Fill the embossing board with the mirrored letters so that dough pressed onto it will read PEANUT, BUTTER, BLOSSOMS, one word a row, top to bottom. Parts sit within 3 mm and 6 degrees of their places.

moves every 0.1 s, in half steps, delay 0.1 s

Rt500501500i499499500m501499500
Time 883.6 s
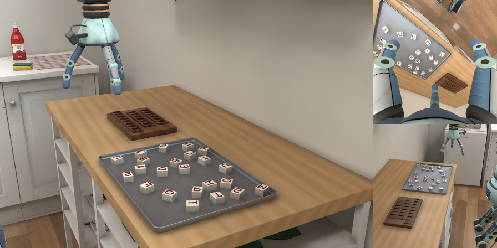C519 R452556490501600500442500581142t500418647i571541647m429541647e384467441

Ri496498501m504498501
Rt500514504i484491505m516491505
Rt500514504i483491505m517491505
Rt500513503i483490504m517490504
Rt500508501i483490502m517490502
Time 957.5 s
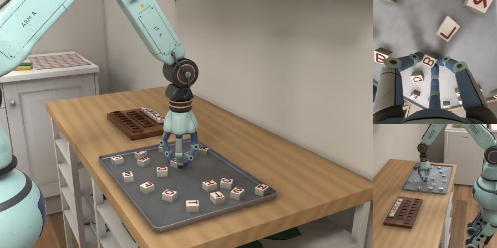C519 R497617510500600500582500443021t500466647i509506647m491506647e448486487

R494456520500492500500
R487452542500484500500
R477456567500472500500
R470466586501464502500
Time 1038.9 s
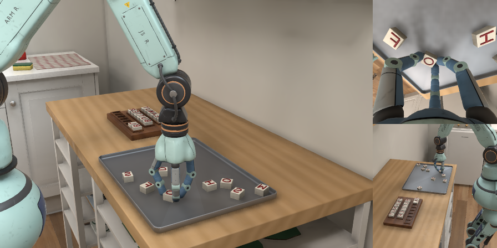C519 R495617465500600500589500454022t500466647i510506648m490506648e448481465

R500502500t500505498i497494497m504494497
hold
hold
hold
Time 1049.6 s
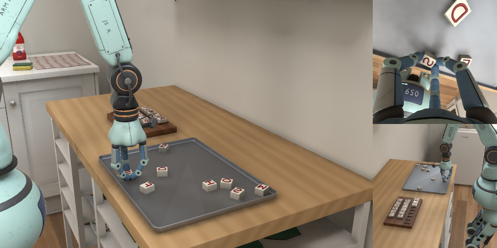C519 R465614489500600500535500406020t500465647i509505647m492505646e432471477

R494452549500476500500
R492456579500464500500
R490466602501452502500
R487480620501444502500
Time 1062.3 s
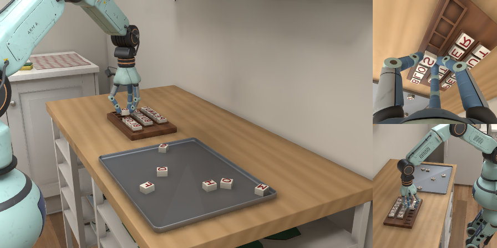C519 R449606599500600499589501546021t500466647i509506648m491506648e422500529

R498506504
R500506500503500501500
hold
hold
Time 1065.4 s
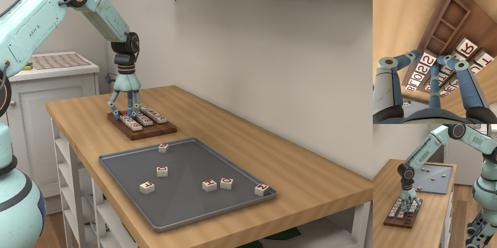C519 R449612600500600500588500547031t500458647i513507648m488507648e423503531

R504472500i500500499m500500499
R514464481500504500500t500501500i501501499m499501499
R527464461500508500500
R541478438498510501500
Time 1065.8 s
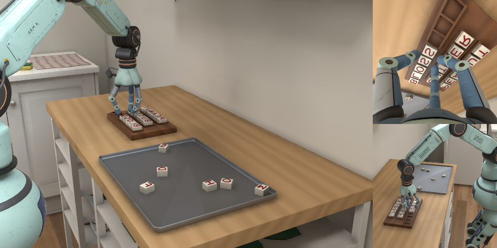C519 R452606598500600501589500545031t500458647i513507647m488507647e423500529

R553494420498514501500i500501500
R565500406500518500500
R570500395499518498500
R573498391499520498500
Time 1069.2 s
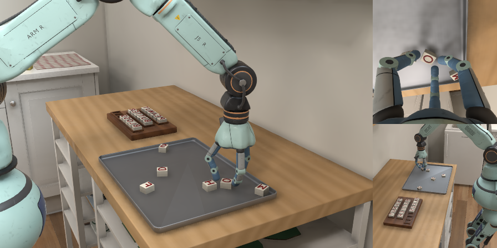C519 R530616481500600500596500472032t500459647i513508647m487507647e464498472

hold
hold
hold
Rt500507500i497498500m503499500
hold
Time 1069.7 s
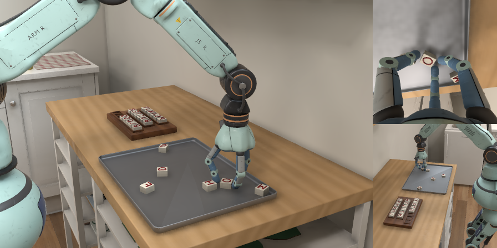C519 R530617481500600500596500472032t500459647i513508647m487507647e464499472

Rt500506500
Ri497498500m503498500
Rt500504499i497498499
Rt500505498i497498499m503497499
Rt500506498i496497498m504496498
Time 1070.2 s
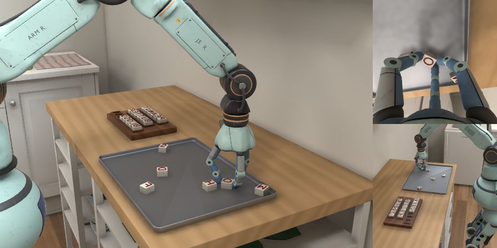C519 R530617481500600500596500472023t500465647i510506648m490506648e464499472

Rt500507498i496496498m504495497
hold
Ri497495497m504494497
hold
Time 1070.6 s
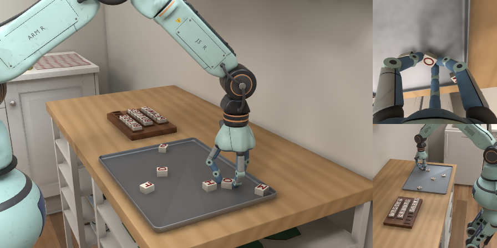C519 R530617481500600500596500472020t500466646i508506647m491506647e464499472

hold
R500486500
R498470504
R486456519500496500500
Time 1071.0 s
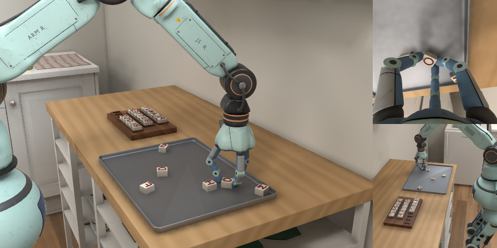C519 R530615481500600500596500472020t500466646i508505646m491506647e463497472

R473452539500492500500
R457456566500490500500
R444466586500486500500
R432480601501482502500
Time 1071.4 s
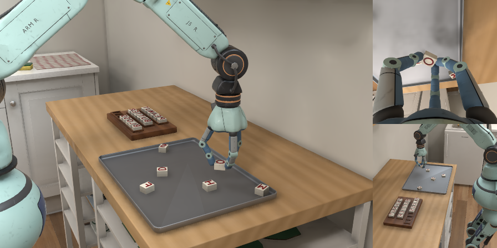C519 R523605492501600500598499478020t500466646i508505646m492506647e454488478

R427494609501482502500
R425500613500482500500
R423502614499480503500
R425500615501480502500
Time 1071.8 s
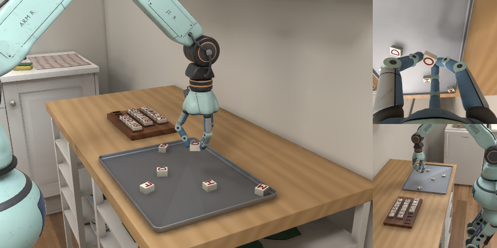C519 R507604516501600499600499493020t500466646i508505646m492506647e446485489

R423500614501480502500
R423500614501480502500
R423502614501480502500
R425500615503482501500
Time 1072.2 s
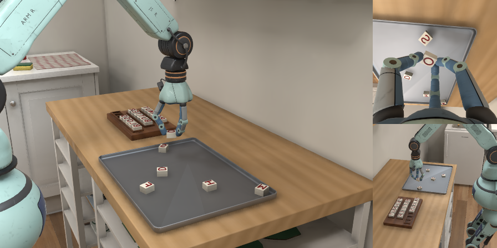C519 R489604542500600499600500508020t500466646i508505646m492506647e438485501

R426500614503482501500
R423500614501480502500
R425502613501480502500
R426500614501480502500
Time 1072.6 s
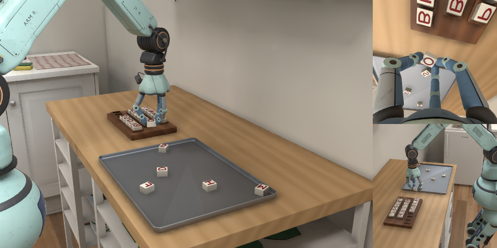C519 R472604567500600499597500523020t500466646i508505646m492506647e431489513

R425500613501480502500
R424502611502482499500
R431506604502482499500
R442510587501484502500
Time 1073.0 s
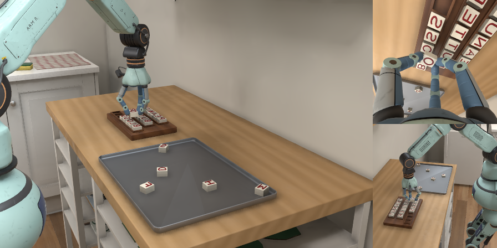C519 R457604589500600499594500535020t500466646i508505646m492506647e425495523

R453512571501488502500
R469510548503492501500
R481506529
R491506513
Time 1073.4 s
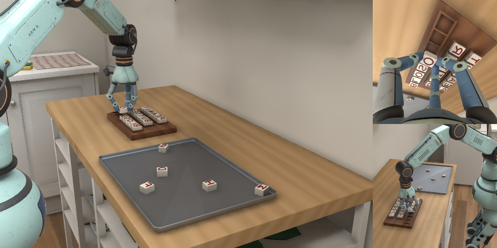C519 R446606606500600499590500544020t500466646i508505646m492506647e420504533

R499506503
hold
R500502500500498500500
hold
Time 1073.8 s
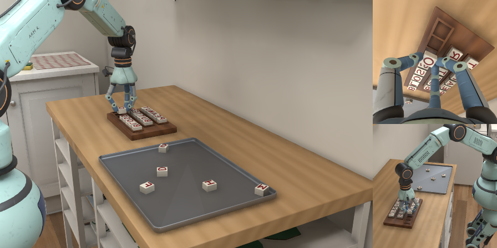C519 R446607607500600500590500544020t500466646i508505646m492506647e420505534

hold
hold
R502508499
R502514499
R500518500
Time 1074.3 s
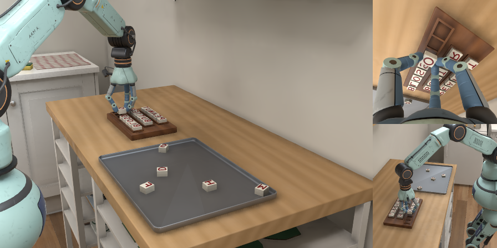C519 R446608607500600500589500545020t500466646i508505646m492506647e420505534

R500516500
R500514500
R500510500
hold
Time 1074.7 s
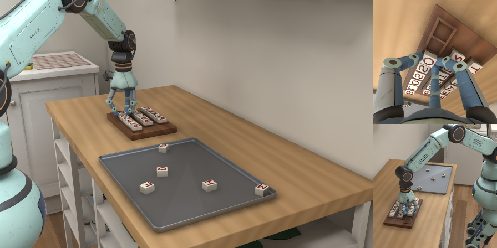C519 R446612607500600500589500545020t500466646i508505646m492506647e421507535

hold
hold
Rt500494500i503501500m497501500
hold
Rt500493500i502502500
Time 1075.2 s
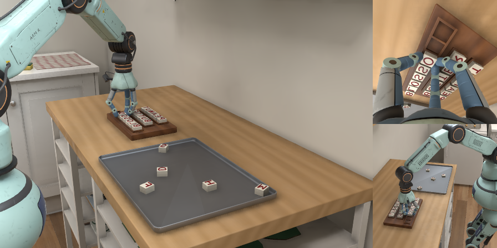C519 R446612607500600500589500545021t500464646i508505646m491506647e421507535

Ri502502500m497502500
Rt500499500i503502500
hold
Ri502501501
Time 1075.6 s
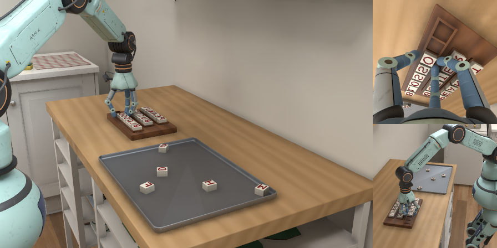C519 R446612607500600500589500545030t500458646i511507646m488507647e421507535

Ri501500501
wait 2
R503486501
R506470498
R517462482500498500500
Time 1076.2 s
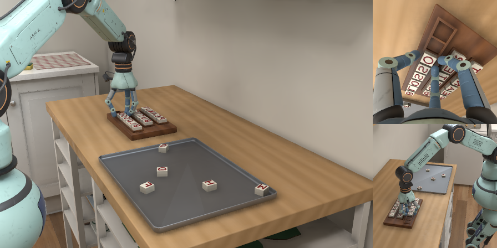C519 R446611607500600500589500545032t500458646i513508647m487508647e421506534

R530466462500496500500
R547478441500494500500
R563492421500492500500
R574500405498492501500
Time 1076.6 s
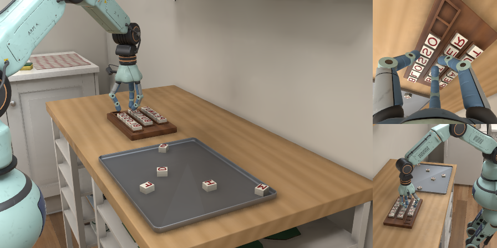C519 R452604599500600500588500547032t500458646i513508647m487508647e423499528

R582500395498490501500
R585500393500490500500
R584500391500490500500
R583500392499490498500
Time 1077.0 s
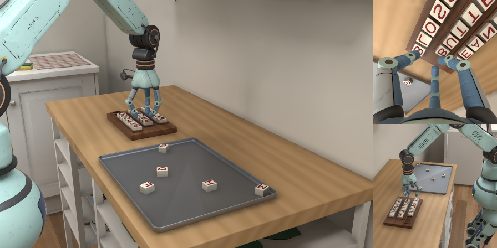C519 R473604574500600501584500555032t500458646i513508647m487508647e434490513

R584500394499490498500
R585500395498490501500
R585498395498490501500
R584500394499490498500
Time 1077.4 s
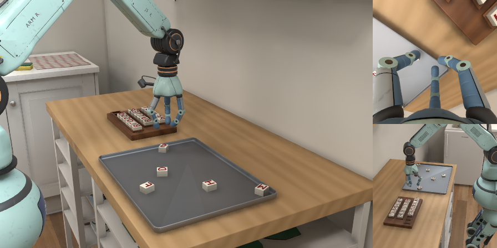C519 R491604550499600501579500561032t500458646i513508647m487508647e442488502

R583500392499490498500
R584500394499490498500
R584500394499490498500
R584500394499490498500
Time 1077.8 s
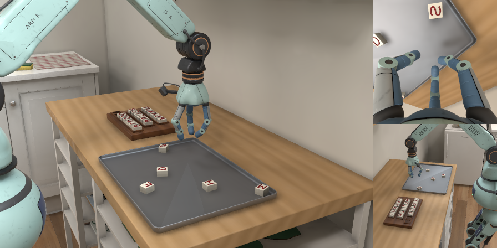C519 R508604529500600501575500566032t500458646i513508647m487508647e448489493

R585500395499490498500
R585502393498490501500
R585502395500490500500
R583506396499490498500
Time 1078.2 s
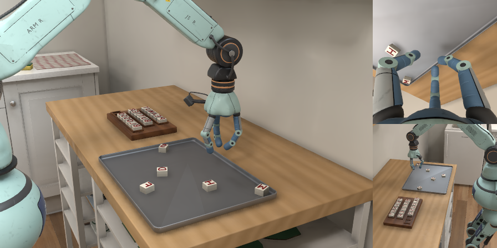C519 R527604505499600500569500572032t500458646i513508647m487508647e458494483

R577510402499492498500
R566518417499492498500
R553524435499494498500
R536524456499496498500
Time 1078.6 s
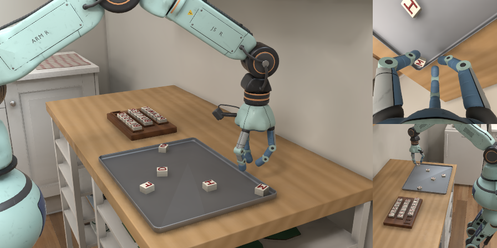C519 R544606484499600501564500577032t500458646i513508647m487508647e467504473

R521520474
R510514489
R502510499
R500506500
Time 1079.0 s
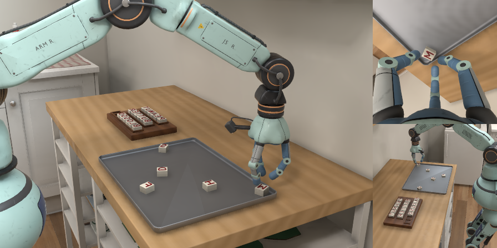C519 R549611477499600500563500578032t500458646i513508647m487508647e472510469

R500502500
hold
hold
hold
R500508500500498500500
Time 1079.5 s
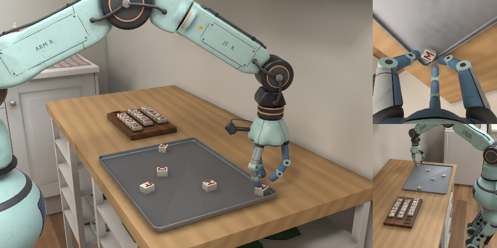C519 R549611477500600500563500578032t500458646i513508647m487508647e472510470

R500516500
R501518502
R500514500
R495508496
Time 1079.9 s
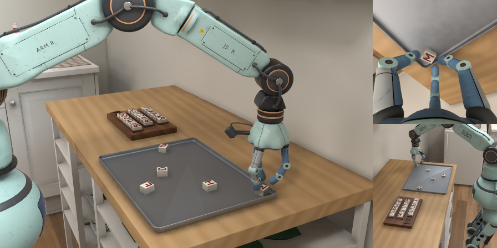C519 R550614477500600500562500579032t500458646i513508647m487508647e473512470

R491502489
R490500488
R490500488
R492500488
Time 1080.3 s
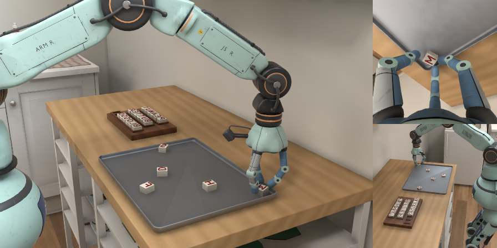C519 R548615475500600500562500579032t500458646i513508647m487508647e472511469

R492500488
R496506493
R500510500
R502510503
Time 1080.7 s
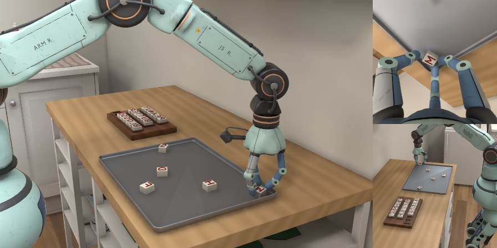C519 R546616473500600500562500579032t500458646i513508647m487508647e472510468

R501506502
hold
hold
hold
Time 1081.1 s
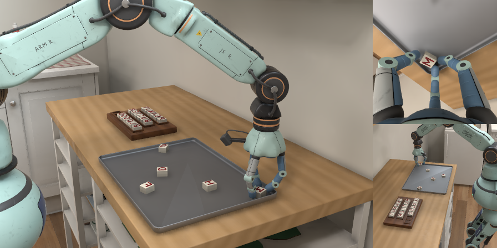C519 R547617473500600500562500579032t500458646i513508647m487508647e472510468

Rt500506500i498498500m502498500
hold
Rt500506500i498498500m502498500
Ri497499500m503498500
Rt500503500i497499500
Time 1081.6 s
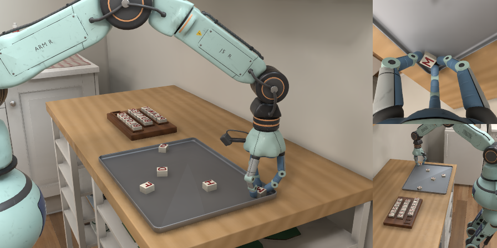C519 R547617473500600500562500579025t500464647i511506647m489506647e472510468

Rt500505500m503498500
Rt500506500i497498500m503498500
Rt500507499i497497499m504498499
Rt500507498i497495498m504497498
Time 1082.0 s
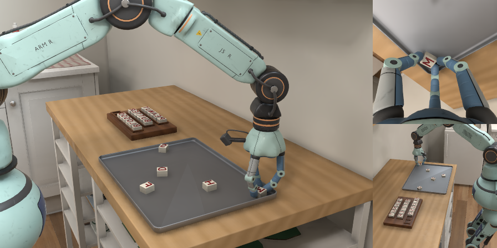C519 R547617473500600500562500579023t500466647i510507648m490506648e472510468

Rt500505498i496494497
Rt500504498i497493497m502496498
hold
R500498500
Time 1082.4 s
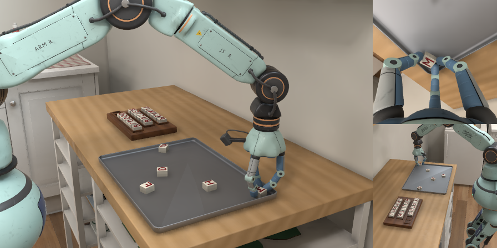C519 R547617473500600500562500579021t500465647i510505647m491505647e472510468

R500486500
R498470504500498500500
R485458517500488500500
R471452536500478500500
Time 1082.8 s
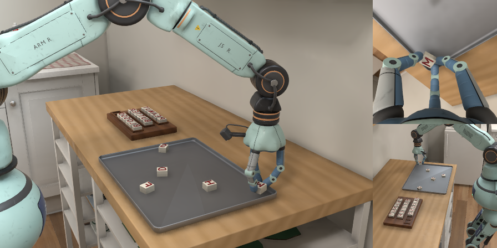C519 R545611475500600500559500581021t500465647i510505647m491505647e469506469

R453456559500466500500
R438466578500456500500
R427482590500448500500
R419494600501442502500
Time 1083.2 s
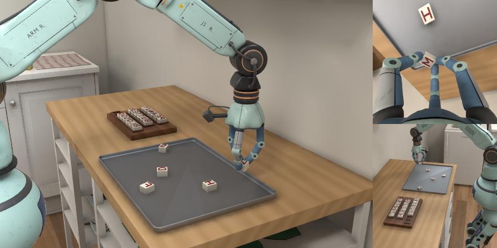C519 R535604488501600500535500594021t500465647i510505647m491505647e463497474

R416500602501438502500
R416500602501438502500
R416498602501440502500
R418498601501440502500
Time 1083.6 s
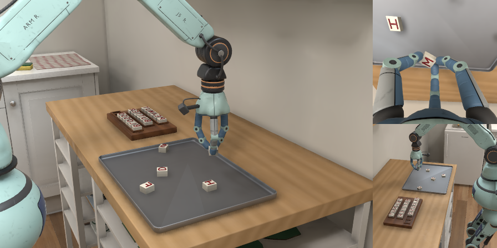C519 R514604514500600500483500599021t500465647i510505647m491505647e450487486

R418500601501440502500
R417500604500440500500
R418500601500440500500
R418500601501440502500
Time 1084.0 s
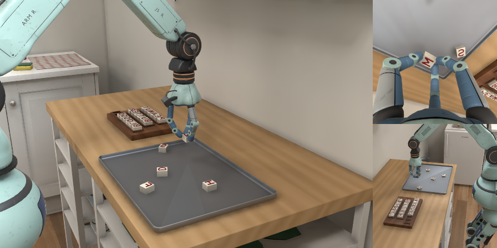C519 R497604534501600499446501584021t500465647i510505647m491505647e443485494

R418500601501440502500
R420500601501440502500
R419500603501440502500
R417500604501440502500
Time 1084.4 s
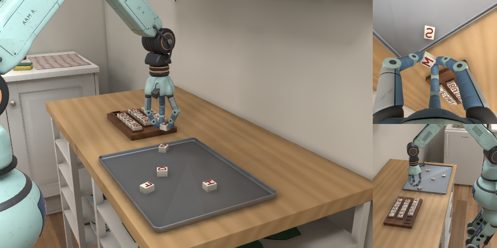C519 R479604556501600499414501550021t500465647i510505647m491505647e435485504

R416502602501440502500
R417500604501440502500
R418500601501440502500
R419500603503440501500
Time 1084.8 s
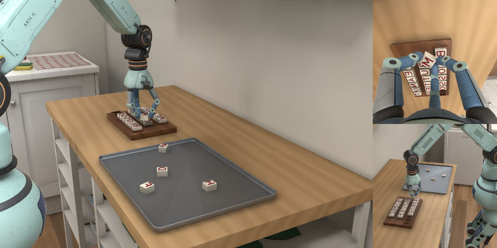C519 R460604579500600499400500506021t500465647i510505647m491505647e427489516

R421504599503442501500
R425506594501444502500
R435510580501452502500
R450512563501462502500
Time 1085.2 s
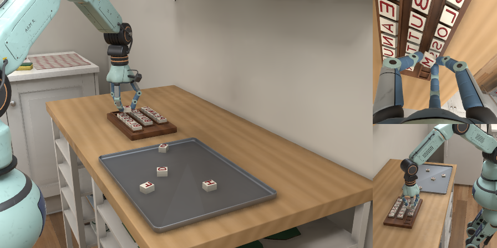C519 R442604600500600499407500462021t500465647i510505647m491505647e419497528

R468510542501476502500
R480508525503486501500
R490506511
R497506502
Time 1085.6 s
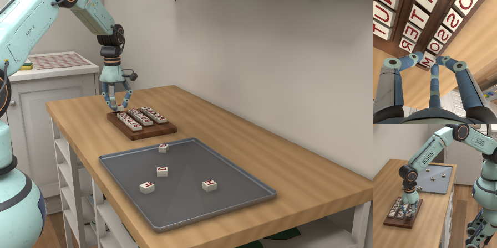C519 R436607609500600500415500447021t500465647i510505647m491505647e415503534

R500504500
hold
hold
R500500500
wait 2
R502508499500498500500
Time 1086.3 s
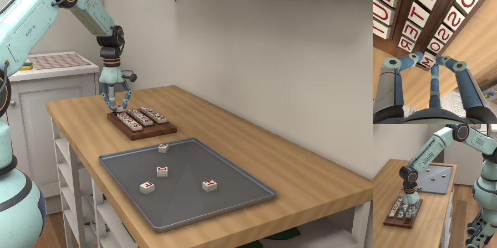C519 R436607609500600500415500448021t500465647i510505647m491505647e415503535

R502514499
R502516499
R500516500
R500512500
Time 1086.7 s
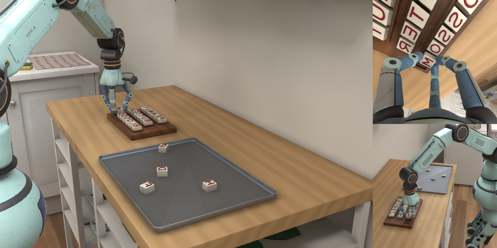C519 R436610609500600500415500447021t500465647i510505647m491505647e416504535

R500510500
hold
hold
hold
